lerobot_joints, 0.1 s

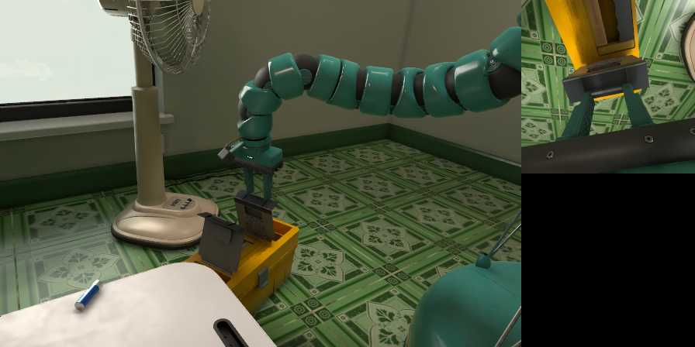R joints -33 9 29 17 42 -36 -57, 622 -236 277, -6 -17 -98, 93 -37 0, 40. Torso joints 231. Camera 471 554 663, 17 -91 -39, -98 -21 5
{"j1.pos": -32.9, "j2.pos": 8.8, "j3.pos": 28.9, "j4.pos": 17.1, "j5.pos": 42.3, "j6.pos": -36.4, "j7.pos": -56.6, "grip.pos": 36, "t1.pos": 230.9}

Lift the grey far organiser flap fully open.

{"j1.pos": -32.6, "j2.pos": 8.7, "j3.pos": 28.9, "j4.pos": 17.2, "j5.pos": 42.6, "j6.pos": -36.3, "j7.pos": -56.5, "grip.pos": 69, "t1.pos": 230.9}
